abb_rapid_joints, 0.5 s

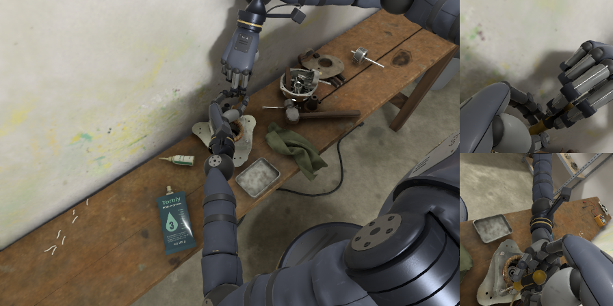R joints 82 16 -83 66 113 -76 -73, 558 12 193, 7 0 -100, -46 89 -3, 33, tips 15 23 124, 24 71 125, 6 71 125, -10 40 66, -22 39 60. L joints 22 32 -45 94 140 -7 -18, 561 20 149, 11 -99 -7, -99 -11 -7, 14, tips 15 -32 125, 24 -60 125, 7 -61 125, -11 -42 56, -22 -42 51. Torso joints 628. Base. Camera 137 405 783, 41 -33 -85, -66 -75 -3
T_ROB_R: MoveAbsJ [82.1,16.2,-82.8,66.4,113.2,-75.8,-72.5], vmax, fine, tool0;
T_ROB_R: g_MoveTo 32.7;
T_ROB_R: Set_thumb [15.2,22.9,124.0];
T_ROB_R: Set_index [24.3,70.6,125.4];
T_ROB_R: Set_middle [6.1,70.7,125.4];
T_ROB_R: Set_ring [-10.0,40.4,66.0];
T_ROB_R: Set_little [-21.5,38.8,59.6];
T_ROB_L: MoveAbsJ [21.8,32.3,-45.2,93.8,140.3,-7.4,-18.2], vmax, fine, tool0;
T_ROB_L: g_MoveTo 14.0;
T_ROB_L: Set_thumb [15.3,-31.6,124.6];
T_ROB_L: Set_index [23.7,-60.4,125.2];
T_ROB_L: Set_middle [6.7,-60.8,125.2];
T_ROB_L: Set_ring [-10.6,-42.5,55.9];
T_ROB_L: Set_little [-22.0,-41.7,51.1];
Set_torso [628.0];
Set_base [0.0,0.0,0.0];

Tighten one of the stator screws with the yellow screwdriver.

T_ROB_R: MoveAbsJ [82.4,14.4,-82.8,64.4,113.5,-78.4,-75.6], vmax, fine, tool0;
T_ROB_R: g_MoveTo 32.5;
T_ROB_R: Set_thumb [15.3,23.6,123.9];
T_ROB_R: Set_middle [6.1,70.2,125.2];
T_ROB_R: Set_ring [-10.0,40.5,66.1];
T_ROB_R: Set_little [-21.2,38.6,58.7];
T_ROB_L: MoveAbsJ [21.8,32.3,-45.2,93.8,140.3,-7.5,-18.2], vmax, fine, tool0;
T_ROB_L: g_MoveTo 0.2;
T_ROB_L: Set_thumb [16.1,-43.0,121.8];
T_ROB_L: Set_index [22.9,-55.2,123.8];
T_ROB_L: Set_middle [6.3,-55.6,123.1];
T_ROB_L: Set_ring [-10.8,-42.7,55.5];
T_ROB_L: Set_little [-21.2,-40.8,51.9];
Set_base [0.0,0.1,0.0];
